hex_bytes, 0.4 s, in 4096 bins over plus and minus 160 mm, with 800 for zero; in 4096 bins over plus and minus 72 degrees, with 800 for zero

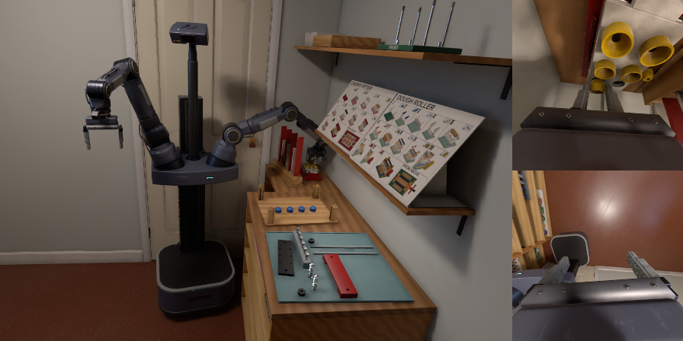R -586 422 1234, 0 100 0, -96 0 -29, 110. L 413 691 1976, -15 81 56, -97 0 -26, 29. Base. Camera 772, 2 37 93, 100 -7 0

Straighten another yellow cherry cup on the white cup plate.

80080080080080080000080A7F9823800800800BE4800800800
